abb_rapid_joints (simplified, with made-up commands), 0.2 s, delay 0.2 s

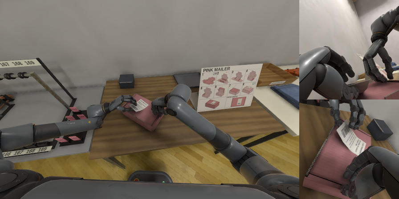R joints 21 34 -38 128 40 -85 16, 451 -36 877, -13 -3 -99, 68 73 -11, 11, tips 17 33 124, 25 61 124, 6 60 124, -14 61 121. L joints 33 73 -76 105 31 48 44, 484 112 899, 10 -87 -49, -44 40 -80, 21, tips 17 -28 124, 25 -66 124, 6 -66 125, -14 -65 121. Torso joints 630. Base. Head 2 49. Camera 126 3 1382, 65 2 -76, 3 -100 0
T_ROB_R: MoveAbsJ [20.9,33.9,-38.4,128.1,39.6,-84.5,16.4], v10, fine, tool0;
T_ROB_R: g_MoveTo 10.9;
T_ROB_R: Set_thumb [16.8,33.0,123.7];
T_ROB_R: Set_index [24.7,60.5,124.3];
T_ROB_R: Set_middle [5.6,60.3,124.5];
T_ROB_R: Set_ring [-13.8,61.0,120.6];
T_ROB_L: MoveAbsJ [32.8,73.2,-76.3,105.1,31.1,47.6,44.0], v10, fine, tool0;
T_ROB_L: g_MoveTo 21.2;
T_ROB_L: Set_thumb [17.0,-27.9,123.9];
T_ROB_L: Set_index [25.2,-65.6,124.3];
T_ROB_L: Set_middle [5.6,-65.6,124.5];
T_ROB_L: Set_ring [-14.2,-65.3,120.8];
Set_torso [630.2];
Set_base [0.0,0.0,0.0];
Set_head [1.8,49.3];

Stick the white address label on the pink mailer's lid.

T_ROB_R: MoveAbsJ [20.6,33.9,-38.5,127.2,40.1,-84.3,16.0], v30, fine, tool0;
T_ROB_R: g_MoveTo 14.9;
T_ROB_R: Set_thumb [17.1,32.5,123.2];
T_ROB_R: Set_index [24.7,60.8,124.4];
T_ROB_R: Set_middle [5.6,68.8,128.6];
T_ROB_R: Set_ring [-13.8,61.1,120.5];
T_ROB_L: MoveAbsJ [32.7,73.0,-76.4,104.8,31.0,47.7,44.0], v20, fine, tool0;
T_ROB_L: g_MoveTo 11.0;
T_ROB_L: Set_thumb [17.0,-33.9,123.0];
T_ROB_L: Set_index [25.2,-61.6,124.3];
T_ROB_L: Set_middle [5.6,-60.6,124.5];
T_ROB_L: Set_ring [-14.2,-60.3,120.8];
Set_base [-0.1,0.0,0.0];
